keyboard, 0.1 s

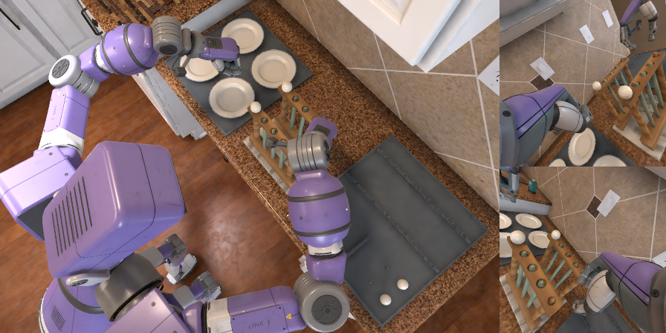R 120 812 340, 0 100 0, 47 0 88, 33, tips 15 23 124, 24 71 125, 6 71 125, -10 40 66. L -85 820 573, 20 98 4, -96 20 -21, 0, tips 35 -65 102, 21 -42 63, 5 -41 64, -10 -38 59. Base. Camera 1118, -5 94 33, 100 5 0

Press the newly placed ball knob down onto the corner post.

R> d17 f2 s16 e1 thumb 0 -1 0 index 0 1 0 middle 0 2 0 L> d4 f1 s7
